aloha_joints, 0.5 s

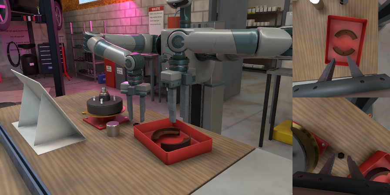R joints 96 2 -102 104 -87 77 -107, 470 110 39, 0 0 -100, -47 88 0, 48. L joints 108 70 -102 120 -82 91 -35, 490 400 137, 0 0 -100, -99 -10 0, 47. Torso joints 642. Camera 1043 963 437, -57 -77 -28, -80 60 -2
[1.881, 1.220, -1.774, 2.087, -1.438, 1.594, -0.610, 0.37, 1.676, 0.029, -1.789, 1.814, -1.524, 1.336, -1.867, 0.37, 0.642]

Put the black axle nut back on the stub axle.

[1.880, 1.220, -1.774, 2.087, -1.438, 1.594, -0.611, 0.37, 1.650, 0.025, -1.810, 1.807, -1.555, 1.320, -1.863, 0.37, 0.642]
